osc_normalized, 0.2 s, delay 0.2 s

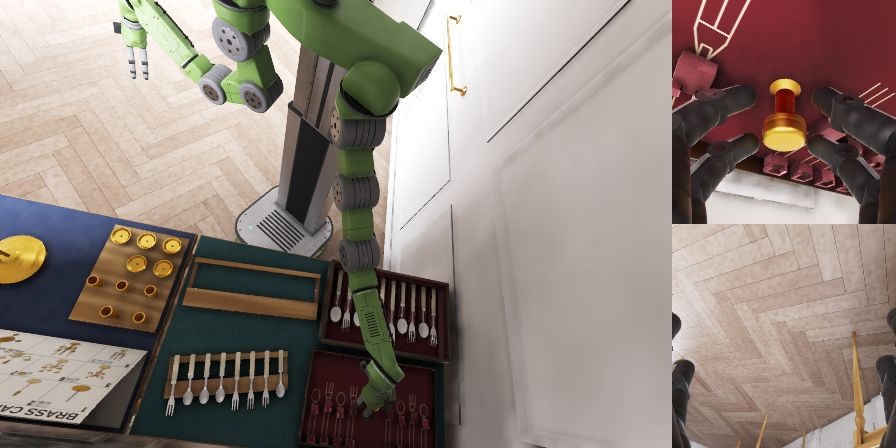R 188 -618 226, 8 -30 -95, 49 84 -23, 126, tips 18 -74 147, 18 74 147, -18 74 147, -18 -74 147. L 455 748 38, 18 38 -91, -91 42 -1, 34, tips 19 25 147, 18 -25 146, -18 -25 147, -18 25 147. Base. Camera 618 411 1100, -46 -12 -88, -63 75 22

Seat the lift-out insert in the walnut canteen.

[0.000, 0.000, 0.000, 0.000, 0.000, 0.000, -1.00, 0.000, 0.000, 0.000, 0.000, 0.000, 0.000, 0.000, 0.000, 0.000, 0.000, 0.000, 0.000, 0.000, 0.000, 0.000, 0.000, 0.000, 0.000, 0.65, 0.000, -0.017, 0.000, 0.000, 0.009, 0.000, 0.000, 0.011, 0.000, 0.000, -0.011, 0.000, 0.000, 0.000, 0.000]
